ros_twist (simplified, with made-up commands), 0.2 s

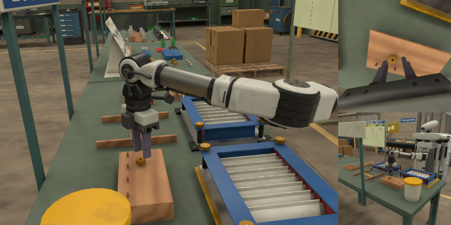R 883 -41 95, 0 -1 -100, -48 88 0, 38. Base. Camera 897 719 488, -11 -93 -36, -99 13 -3

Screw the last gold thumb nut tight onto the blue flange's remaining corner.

twist: {linear: {x: -0.002, y: 0.000, z: 0.000}, angular: {x: 0.02, y: -0.01, z: 0.00}}
gripper: {position: 0.038}
cmd_vel: {linear: {x: 0.000, y: 0.000}, angular: {z: 0.00}}
